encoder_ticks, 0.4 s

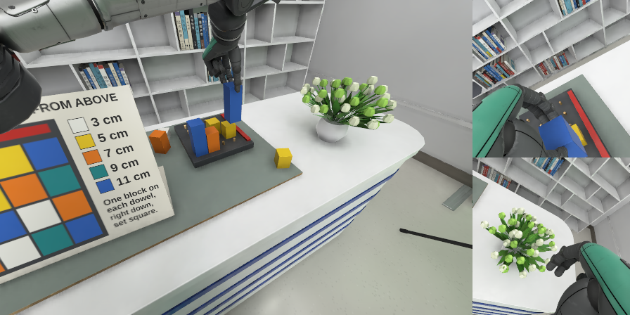R joints -7 127 49 53 121 -86 -16, 579 -468 403, -1 1 -100, 98 20 -1, 63, tips 15 8 125, 24 86 126, 6 85 125, -10 40 66, -21 39 59. L joints 132 8 -98 56 76 -80 82, 732 10 231, 10 -17 -98, -87 -49 0, 35, tips 15 -21 124, 24 -71 125, 6 -71 125, -10 -43 56, -22 -41 51. Torso joints 96. Base. Head 0 22. Camera 243 -1 390, 75 0 -66, 0 -100 0
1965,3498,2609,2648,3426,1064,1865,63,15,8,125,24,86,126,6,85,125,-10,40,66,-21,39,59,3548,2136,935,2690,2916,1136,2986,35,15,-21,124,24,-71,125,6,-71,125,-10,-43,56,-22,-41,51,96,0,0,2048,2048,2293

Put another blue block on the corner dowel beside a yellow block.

1966,3497,2609,2648,3426,1064,1865,63,15,8,125,24,85,126,6,85,125,-10,40,65,-21,39,59,3526,2141,929,2713,2896,1152,3014,20,17,-38,120,23,-63,124,6,-63,123,-10,-43,56,-22,-41,51,96,0,0,2048,2048,2293
